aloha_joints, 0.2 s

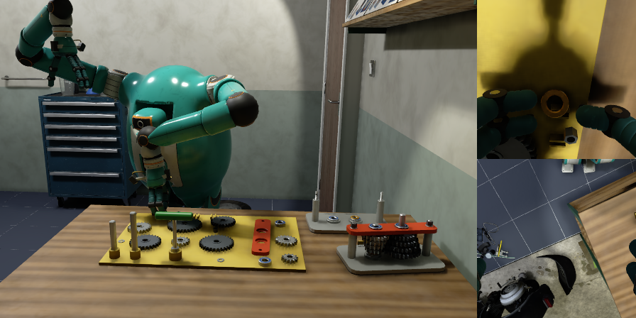R joints 107 72 -46 115 126 -115 -11, 314 -198 402, 0 0 -100, 0 100 0, 126, tips 0 -75 146, 12 74 147, -12 74 147. L joints 83 58 -89 124 -102 80 -72, 334 183 24, -4 14 -99, -92 -38 -2, 31, tips 0 25 130, 12 -24 131, -12 -24 131. Torso joints 480. Base. Camera 1348 933 507, -87 -42 -24, -44 90 1
[1.448, 1.018, -1.549, 2.168, -1.780, 1.403, -1.262, 0.25, 0.000, 0.025, 0.130, 0.012, -0.024, 0.131, -0.012, -0.024, 0.131, 1.865, 1.255, -0.807, 2.001, 2.200, -2.006, -0.187, 1.00, 0.000, -0.075, 0.146, 0.012, 0.074, 0.147, -0.012, 0.074, 0.147, 0.480, 0.000, 0.000, 0.000]

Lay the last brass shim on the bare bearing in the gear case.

[1.431, 1.011, -1.558, 2.159, -1.802, 1.393, -1.261, 0.24, 0.000, 0.025, 0.130, 0.012, -0.024, 0.131, -0.012, -0.024, 0.131, 1.865, 1.254, -0.808, 2.001, 2.200, -2.005, -0.187, 1.00, 0.000, -0.075, 0.146, 0.012, 0.074, 0.147, -0.012, 0.074, 0.147, 0.480, 0.000, 0.000, 0.000]
